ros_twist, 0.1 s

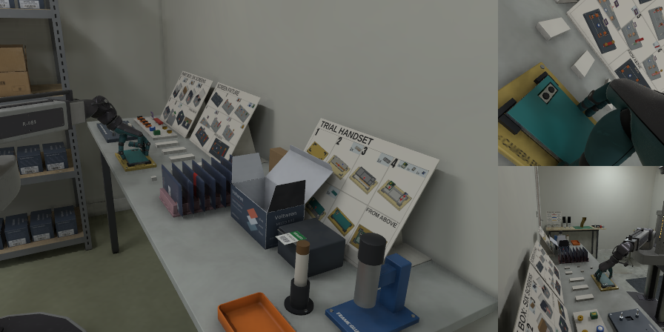R 447 475 829, 8 -15 -99, 94 35 2, 72, tips 15 3 122, 24 88 123, 7 92 123, -8 30 73, -17 31 65. Base. Camera 645 -1088 1345, 16 92 -35, 99 -16 2

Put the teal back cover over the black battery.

twist: {linear: {x: 0.000, y: 0.000, z: 0.000}, angular: {x: 0.00, y: 0.00, z: 0.00}}
gripper: {position: 0.071}
thumb: {thumb_x: -0.004, thumb_y: -0.021, thumb_z: 0.000}
index: {index_x: 0.004, index_y: 0.020, index_z: 0.000}
middle: {middle_x: 0.000, middle_y: 0.000, middle_z: 0.000}
ring: {ring_x: 0.001, ring_y: 0.001, ring_z: 0.013}
little: {little_x: 0.000, little_y: 0.000, little_z: 0.000}
cmd_vel: {linear: {x: 0.000, y: 0.000}, angular: {z: 0.00}}
